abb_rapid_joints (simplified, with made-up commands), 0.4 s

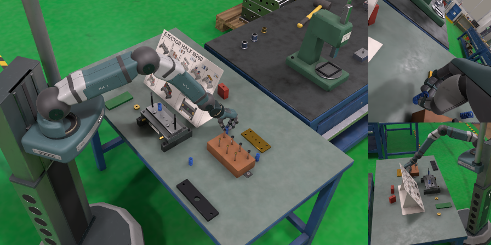R joints -39 68 78 -2 0, 577 435 62, 0 0 -100, 78 63 0, 9, tips 16 34 124, 24 58 125, 6 58 125. Torso joints 782. Base. Camera 809 -815 1411, -23 65 -72, 95 32 -1
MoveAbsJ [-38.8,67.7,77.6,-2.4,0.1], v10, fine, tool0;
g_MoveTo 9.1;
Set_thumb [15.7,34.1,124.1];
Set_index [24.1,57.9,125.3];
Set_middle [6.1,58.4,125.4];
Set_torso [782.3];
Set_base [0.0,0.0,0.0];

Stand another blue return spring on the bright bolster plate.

MoveAbsJ [-42.5,56.5,91.0,-4.4,0.1], v200, fine, tool0;
g_MoveTo 0.0;
Set_thumb [16.1,42.0,121.6];
Set_index [23.2,53.8,124.0];
Set_middle [5.9,54.0,123.5];
